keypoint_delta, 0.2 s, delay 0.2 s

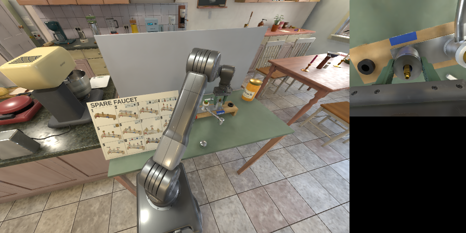R 323 540 664, 1 100 -7, -100 1 -8, 52. Base. Head -14 46. Camera 662, 0 72 70, 100 0 0

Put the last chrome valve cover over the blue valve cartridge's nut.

R499501500512500500490500499 B500500500
